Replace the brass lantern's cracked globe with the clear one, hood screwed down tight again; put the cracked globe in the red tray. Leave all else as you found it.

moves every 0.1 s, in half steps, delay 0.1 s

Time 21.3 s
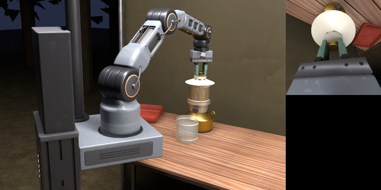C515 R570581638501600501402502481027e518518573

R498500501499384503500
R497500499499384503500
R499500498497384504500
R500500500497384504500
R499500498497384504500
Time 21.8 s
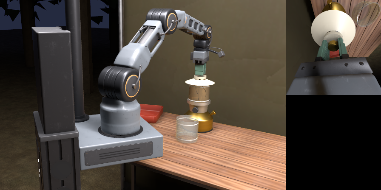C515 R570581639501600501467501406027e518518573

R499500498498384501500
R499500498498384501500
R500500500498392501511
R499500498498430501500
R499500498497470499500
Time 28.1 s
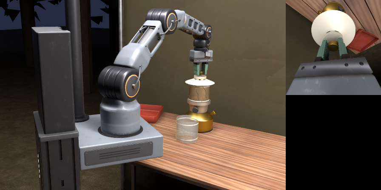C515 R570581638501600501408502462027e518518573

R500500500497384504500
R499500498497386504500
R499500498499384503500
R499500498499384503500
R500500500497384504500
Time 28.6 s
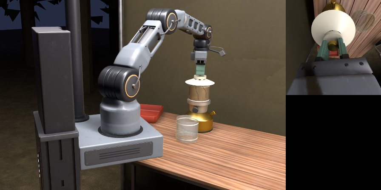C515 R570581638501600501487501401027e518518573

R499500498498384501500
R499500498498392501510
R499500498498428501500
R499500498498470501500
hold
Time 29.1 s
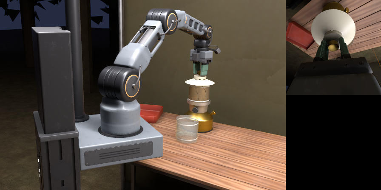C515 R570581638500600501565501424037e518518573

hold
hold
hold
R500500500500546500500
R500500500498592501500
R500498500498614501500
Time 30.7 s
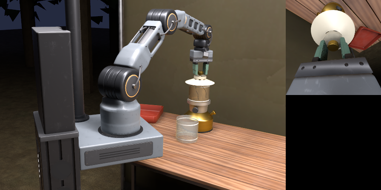C515 R569581638500600500400500491037e518519573

R502500499498616501500
R500500500500614500500
R500500500499614498500
R500500500497616499500
R500500500498616501500
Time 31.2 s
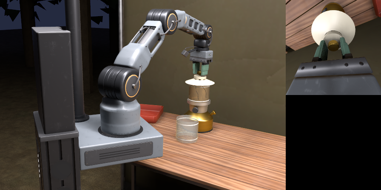C515 R570581638500600500442500581037e518519573

R500500500500616500500
R499498498500616500500
R500500500499616498500
R500500500499614498500
R500500500500614500500
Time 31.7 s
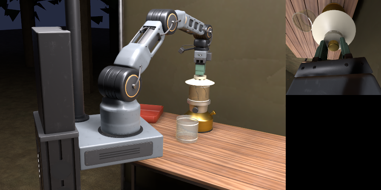C515 R570581638500600500550500586037e518519573

R500498500500608500462
R502500499498572501500
R500500500500530500500
R500500500500506500500
R500498500500492500500
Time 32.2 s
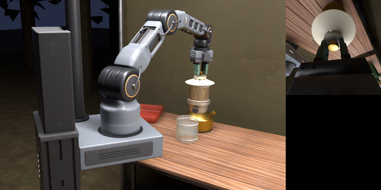C515 R570581638500600500592500540028e518519573

R500498500500454500500
R500498500502412499500
R500498500502390499500
R500498500503386501500
R500498500503384501500
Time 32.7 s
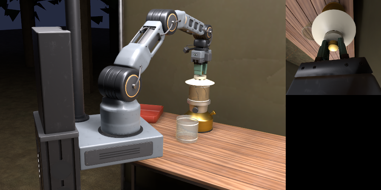C515 R570581638500600500551500586027e518519573

R500498500503384501500
R500498500503384501500
R500498500502384504500
R500498500502384504500
R500498500502384504500
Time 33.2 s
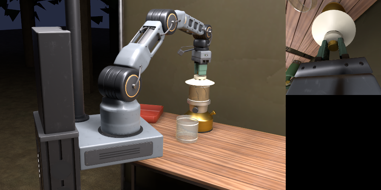C515 R570581638501600499451501587027e518519573

R500498500502384504500
R499498498502384504500
R499498498502386504500
R499498498500386504500
R500498500500384504500
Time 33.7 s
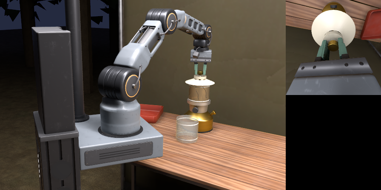C515 R570581638502600500401502512027e518518573

R499498498500384504500
R497500499500384504500
R497500499499384503500
R499498498497384504500
R499498498497384504500
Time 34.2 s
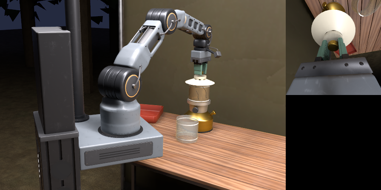C515 R570581639501600501439502421027e518518573

R499498498497386504500
R499498498499384503500
R499498498498384501500
R499498498498392501510
R500498500498430501500
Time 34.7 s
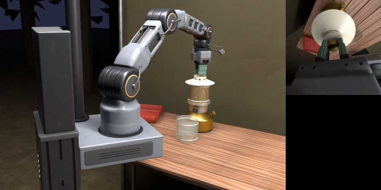C515 R570581638500600501538501408027e518518573

R500498500498470501500
hold
hold
hold
hold
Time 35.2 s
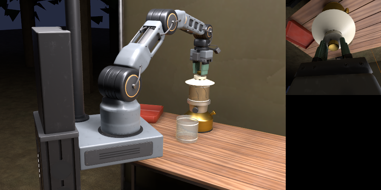C515 R570581639500600501565501424037e518519573

hold
R500500500498546501500
R500500500497592499500
R500500500497612499500
R499500498499614498500
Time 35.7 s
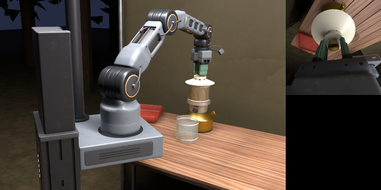C515 R570581639500600499519499402037e518519573

R499500498500616500500
R500500500500616500500
R500500500500616500500
R502500499497616499500
R502500499498614501500
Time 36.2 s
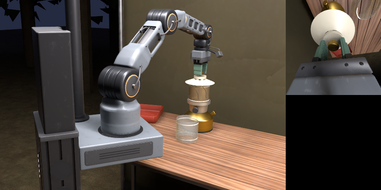C515 R570581638500600500425500434037e518519573

R500500500498616501500
R500500500500616500500
R500498500499616498500
R500500500497614499500
R500500500498614501500
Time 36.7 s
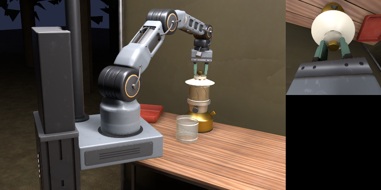C515 R570581638500600500402500522037e518519573

R500500500500616500500
R499498498500616500500
R499500498498616501500
R500502500498616501500
R502502499497616499500
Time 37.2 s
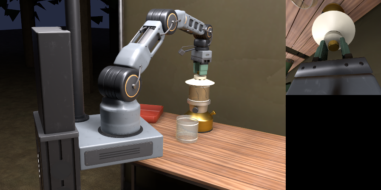C515 R570581638499600500470500595037e518519573

R500498500499616498500
R500498500499614498500
R500500500500614500500
R500502500500616500500
R500500500500610500462
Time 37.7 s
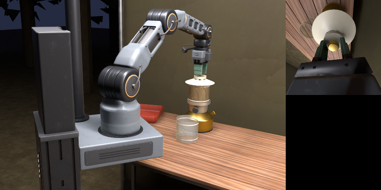C515 R570581638500600500574500567037e518519573

R500498500498572501500
R500500500500530500500
hold
R500498500500492500500
R500498500500454500500
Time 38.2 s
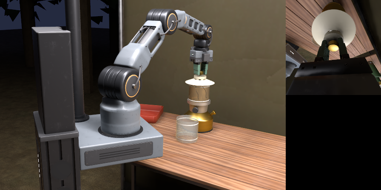C515 R570581638500600500592500540028e518519573

R500498500500412500500
R500498500500388500500
R500498500503384501500
R500498500503384501500
R500498500503384501500
